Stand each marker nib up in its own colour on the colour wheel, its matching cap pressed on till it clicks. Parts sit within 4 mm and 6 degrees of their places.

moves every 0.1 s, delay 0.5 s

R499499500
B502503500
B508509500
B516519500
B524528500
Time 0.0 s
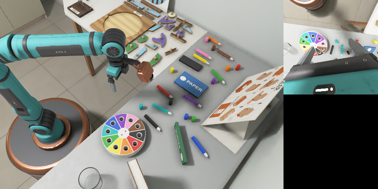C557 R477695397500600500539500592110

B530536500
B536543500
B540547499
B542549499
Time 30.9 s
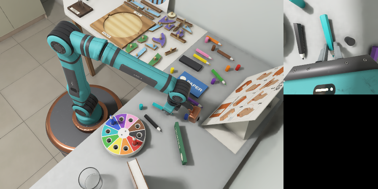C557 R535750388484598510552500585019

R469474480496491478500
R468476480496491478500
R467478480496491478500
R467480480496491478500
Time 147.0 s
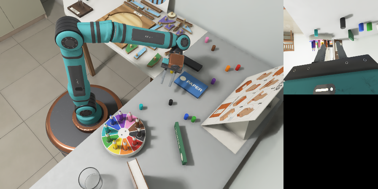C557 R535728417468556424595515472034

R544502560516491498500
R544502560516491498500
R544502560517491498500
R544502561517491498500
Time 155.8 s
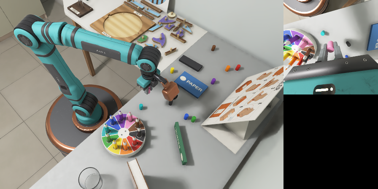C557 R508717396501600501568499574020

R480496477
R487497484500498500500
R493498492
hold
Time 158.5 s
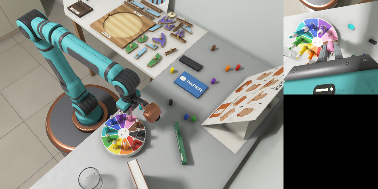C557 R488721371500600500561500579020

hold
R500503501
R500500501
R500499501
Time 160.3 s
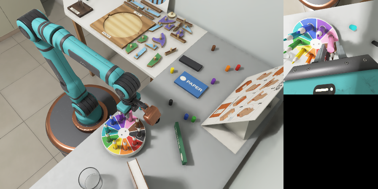C557 R488726371500600500561500579034

R536477537500496500500
R543484546501495500500
R548491550501494500500
R549496552501494500500
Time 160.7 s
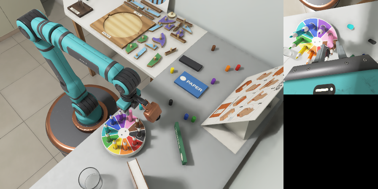C557 R488718371500600500561500579034

R549500553500494499500
R550503553501494499500
R550504553501494499500
R550506553501494499500
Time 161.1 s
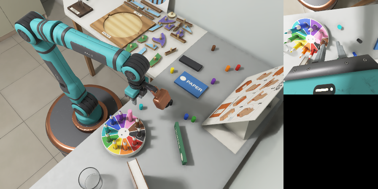C557 R499709382500600499558501581034

R550507553501494499500
R549508553501494500500
R549508552501494500500
R550509552501494500500
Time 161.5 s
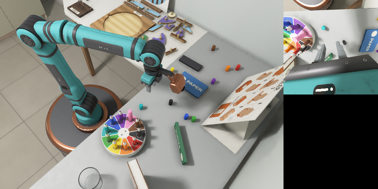C557 R515709399500600499552501585034

R550510552501494499500
R550510552501495499500
R550510552501495499500
R549511552501495500500
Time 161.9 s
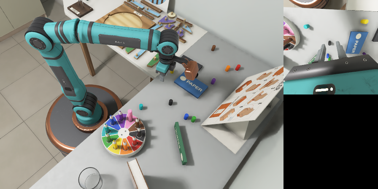C557 R532711416500600499546501589034

R549512552501494500500
R549512551501494499500
R549512551500494499500
R549512550500494499500
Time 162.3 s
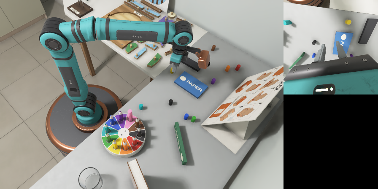C557 R548714433500600500540500592034

R549513551501494500500
R548514550501495500500
R548515549501495500500
R548516549500495499500
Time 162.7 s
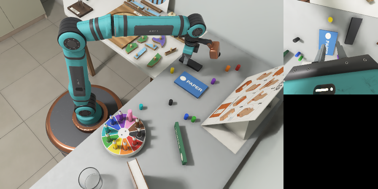C557 R565718450500600500534500594034

R548517549500494499500
R548519549501494499500
R547520548501495500500
R545521545501495500500
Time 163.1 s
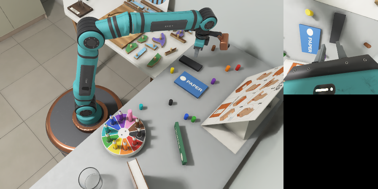C557 R581723467500600500528500596034

R542521542500495500500
R536520536500496499500
R529517529500497499500
R521513521
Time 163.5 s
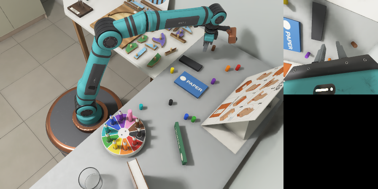C557 R597728483500600500521500598034

R514509515500498500500
R509504509
R504502504
hold
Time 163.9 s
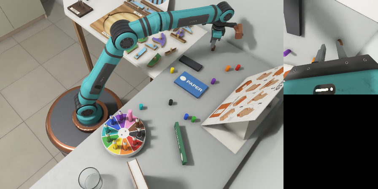C557 R612736497500600500516500599034

hold
hold
hold
R499498499
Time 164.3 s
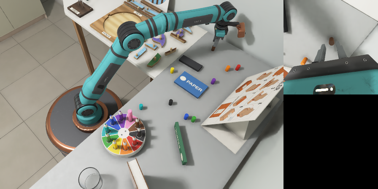C557 R618740504500600499514501599034

hold
R498498498
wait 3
R499498500
R499499500
R499506500
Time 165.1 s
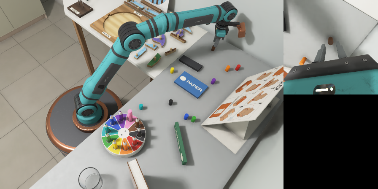C557 R619740504500600500514500599034

R499514500
R499521499
R499524499
R499521499
R499516500
R499509500
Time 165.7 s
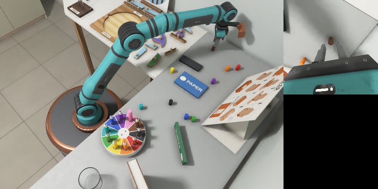C557 R619741504500600500514500599034

hold
hold
hold
R499498499501500499466
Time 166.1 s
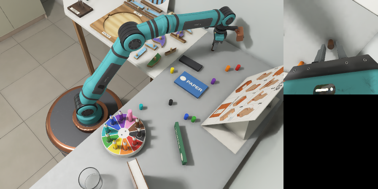C557 R619748504500600500514500599034

hold
hold
R499499500500500500500
hold
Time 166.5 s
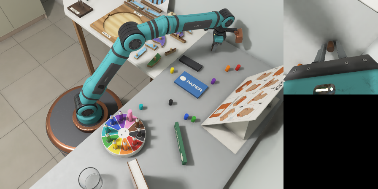C557 R619751504500600500514500599034

hold
R498497500
R498492500
R498485499
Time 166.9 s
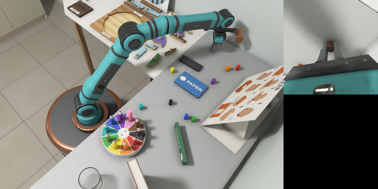C557 R619751504500600500514500599020

R495476494500501500500
R489469488
R479465476500503500500
R468465465500504500500
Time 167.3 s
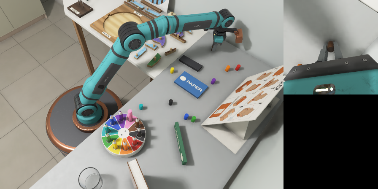C557 R619751504500600500514500599020

R460469455500505500500
R455474450500505500500
R453479447500505500500
R452482446500505500500
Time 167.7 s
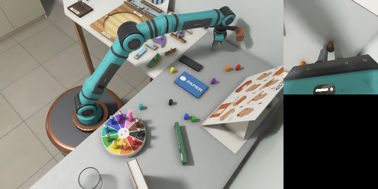C557 R618745502500600500514500599020

R452484445500506500500
R451485445500506500500
R451486445499506500500
R450487445499506500500
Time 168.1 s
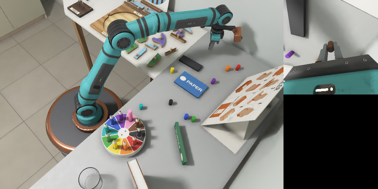C557 R606735489500600500519500598020

R451488445499506500500
R451489445500506500500
R451489445500506500500
R451490445500506500500
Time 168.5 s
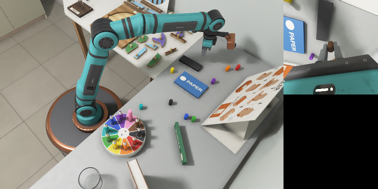C557 R591730472500600501526499597020

R451490445499505500500
R451490445499505501500
R450490445499506501500
R450491444500506500500
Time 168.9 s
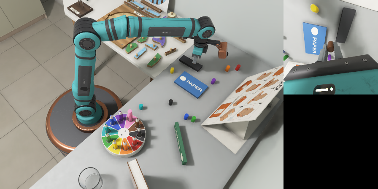C557 R575727453501600501532499595020

R450491444500506500500
R451491444500506500500
R451491445499506501500
R451491445499506501500
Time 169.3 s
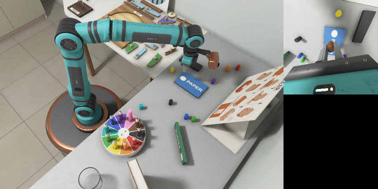C557 R560724435501600501538499592020

R451491445499506500500
R451492444499505500500
R451492444499505500500
R451493444499506501500
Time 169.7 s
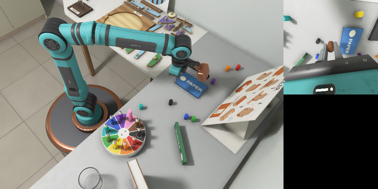C557 R544721417501600501545499589020

R451492445499506501500
R451493446499506501500
R454493448499505500500
R458494452499505500500
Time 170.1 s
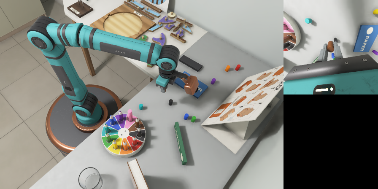C557 R528719399501600501551499586020

R464495459499504500500
R471496467499503501500
R479497477499502501500
R486497484
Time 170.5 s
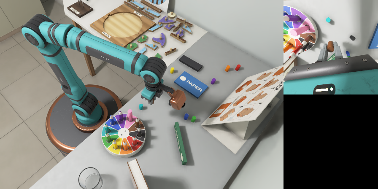C557 R512717381500600501556499583020

R492498492500501500500
hold
hold
hold
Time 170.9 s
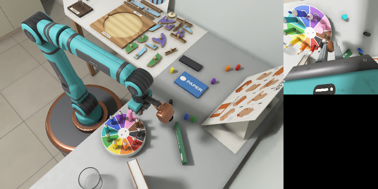C557 R500715366501600501560499580020

hold
hold
R500499501
R500499502
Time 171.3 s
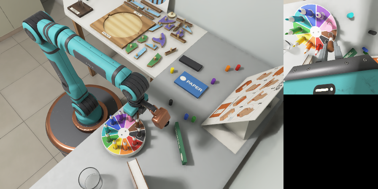C557 R496715362500600501561499579020

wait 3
R499502501
R499505501
R499511501
R499516500
R499519500
R499518500
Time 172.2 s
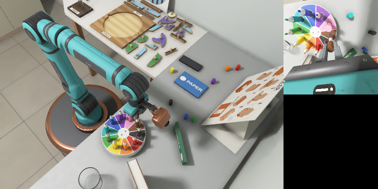C557 R496715363500600501561499579020

R499516501
R499514501
R499512501
R499511501
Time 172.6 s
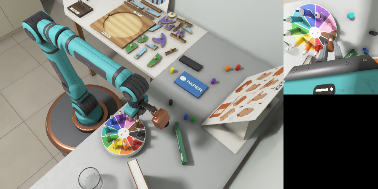C557 R496719363500600501561499579020

R499508501
R499507500500500501500
R499504500
R499501500
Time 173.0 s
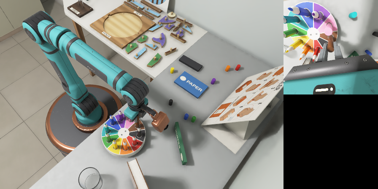C557 R496724363500600501561499579020

R499500500
hold
hold
R499499501
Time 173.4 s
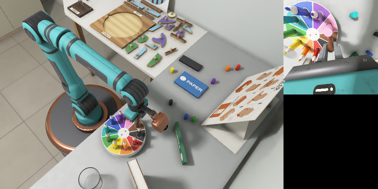C557 R496726363500600500561500579020

hold
hold
hold
R499499500500500500514
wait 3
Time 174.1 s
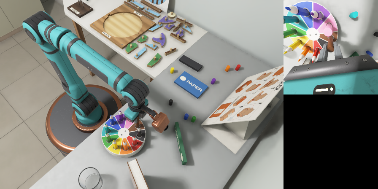C557 R496726363500600500561500579020

hold
R499495501
R499489501
R500478501
R501468502
R507464507500499500500
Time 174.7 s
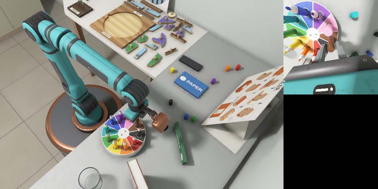C557 R496726362500600500561500579034

R515468515500497500500
R526479524500496500500
R534491531500494500500
R541506537500493500500
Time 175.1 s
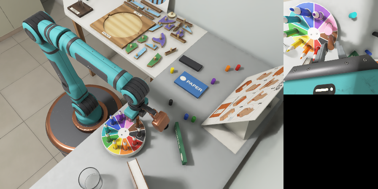C557 R496722363500600500561500579034

R545517540500493500500
R547527541500492499500
R547533541500492499500
R546536540500492499500
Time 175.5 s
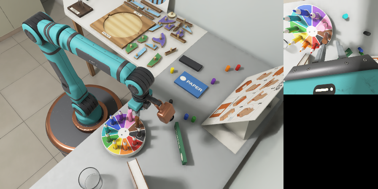C557 R502712368500600500559500581034

R545538539501493499500
R542538537501493499500
R538536533501494499500
R532531528501494499500
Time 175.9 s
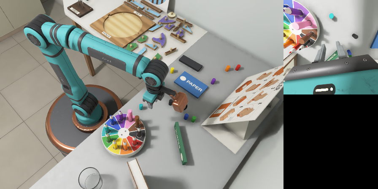C557 R517718380499600500552501586034

R525526522500495499500
R518519515
R512513510500498500500
R506508505
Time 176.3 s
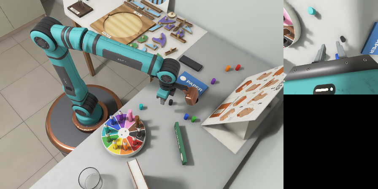C557 R532730393499600500544500590034

hold
hold
hold
hold
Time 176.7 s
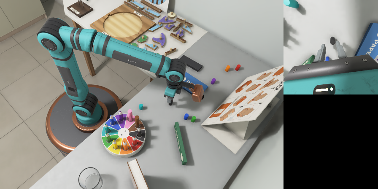C557 R540739400500600500539500592034

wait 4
R499506500
R499515500500500499500
R499522500
R500524500
R499521500
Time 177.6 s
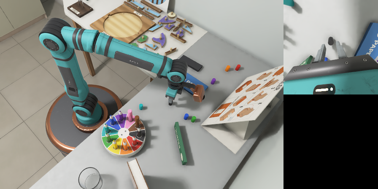C557 R541741401500600500539500592034

R499517500
hold
R499504500
hold
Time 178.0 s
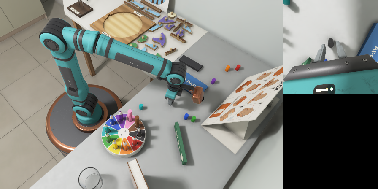C557 R541746401500600500539500592034

hold
hold
R499499500500500500466
hold
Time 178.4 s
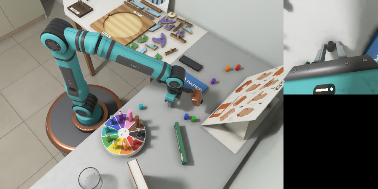C557 R541751401500600500539500592034

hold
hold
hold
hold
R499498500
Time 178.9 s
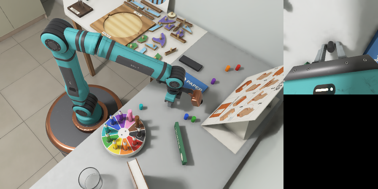C557 R541751401500600500539500592023

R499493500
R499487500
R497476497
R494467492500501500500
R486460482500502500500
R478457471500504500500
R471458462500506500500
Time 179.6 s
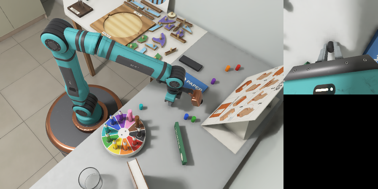C557 R541751400500600500539500592020

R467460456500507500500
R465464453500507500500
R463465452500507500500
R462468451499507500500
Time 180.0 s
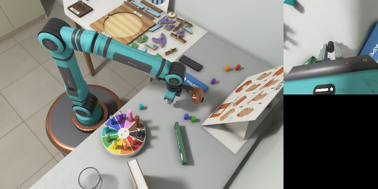C557 R539740397500600500540500592021

R461470450499507500500
R459473450499507500500
R458476452499507501500
R458482456499506501500
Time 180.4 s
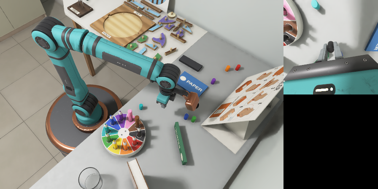C557 R529728383501600501547499588020

R460487461499506501500
R464493469500505501500
R470498476500504501500
R477501484
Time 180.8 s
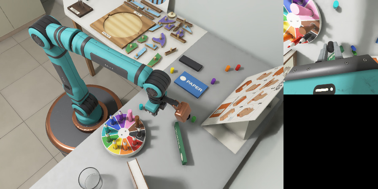C557 R516718366501600501554499584020

R484502490499502500500
R491501495499501500500
hold
hold
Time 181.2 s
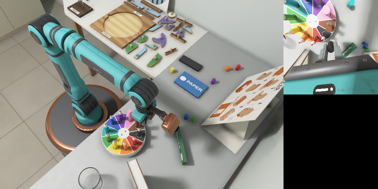C557 R504714354501600501560499580020

hold
hold
hold
R499499502
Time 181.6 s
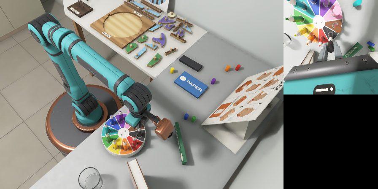C557 R499715350501600500561499579020

hold
hold
R500499501
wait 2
R499502501
R499506501
R499512501
